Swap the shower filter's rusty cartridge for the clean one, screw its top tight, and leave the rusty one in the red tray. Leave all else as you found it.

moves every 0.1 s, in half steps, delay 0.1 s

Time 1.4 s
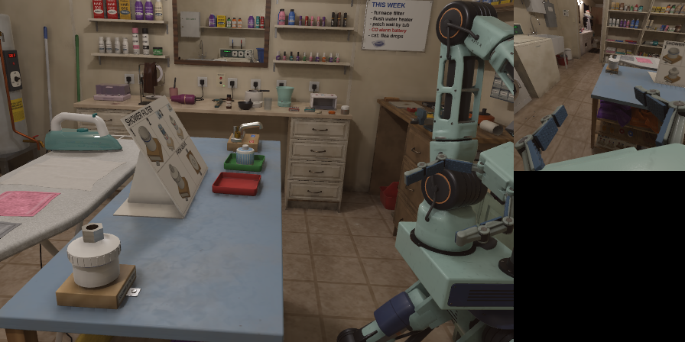C519 R575566404408537487475469592138e614490480

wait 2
Re488500495
hold
Re481500493
Re479502491
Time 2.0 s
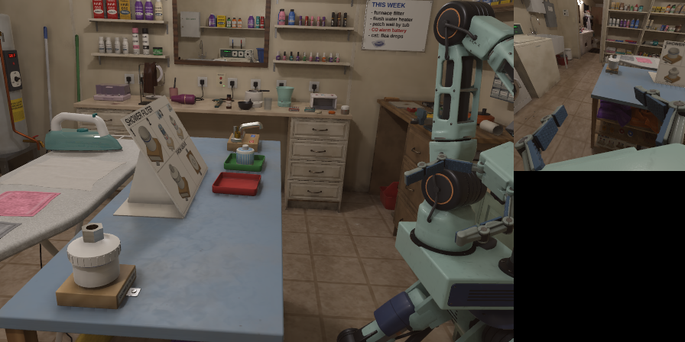C519 R575566404408537488475469592138e611490479

hold
hold
hold
B502501500
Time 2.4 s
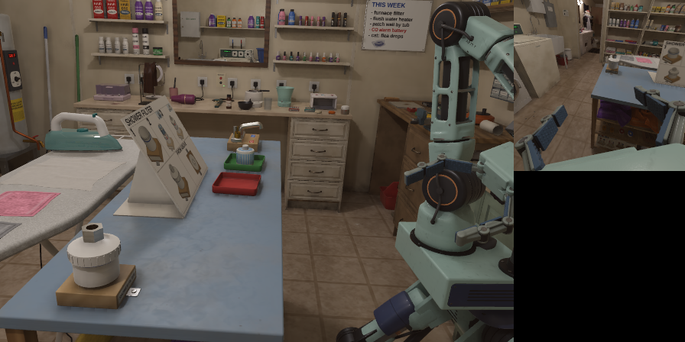C519 R575566404408537488475469592138e609490478

B507506500
B516513500
B525520500
B532526500
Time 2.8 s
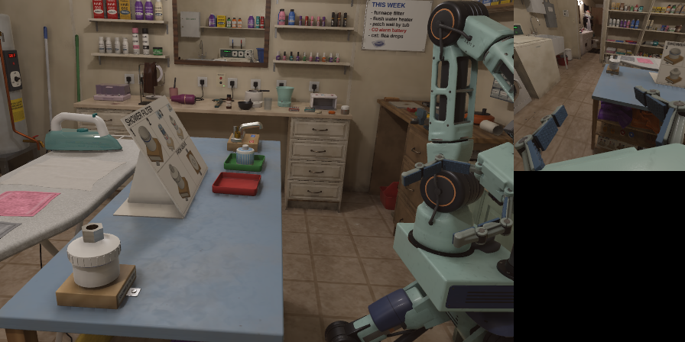C519 R571566400408537487475469592138e603490473

B536530500
B539532500
B541533500
B539532500
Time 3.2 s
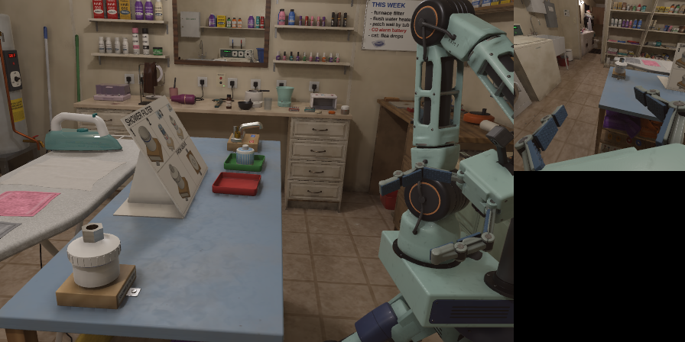C519 R555566386408537487475469592138e587490459

B535529500
B530525500
B523519500
B515512500
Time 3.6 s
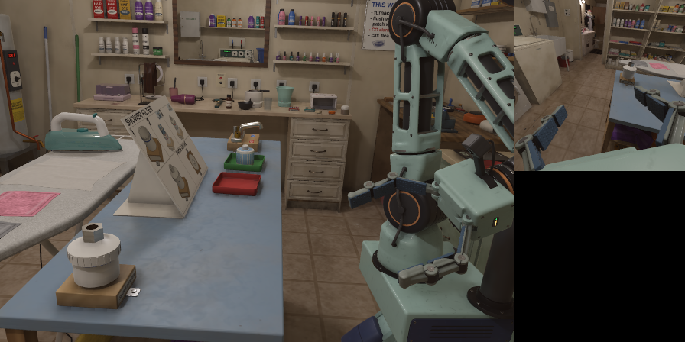C519 R540566373408537488475469592138e574490447

hold
hold
hold
hold
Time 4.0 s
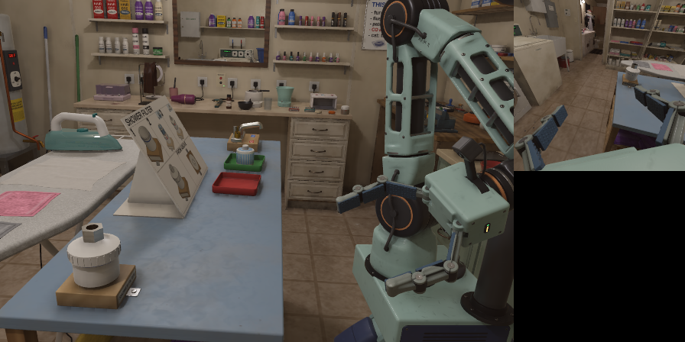C519 R538566371408537488475469592138e573490446

hold
hold
R496498504490506497500
R489496509477516494500
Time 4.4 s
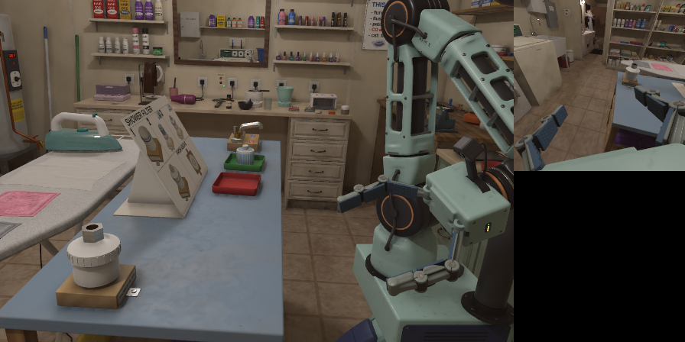C519 R538566372408537488476472593138e572490446

R479494518459528491500
R474494524443538488500
R470492528433544487500
R468490528429548487500e488506525
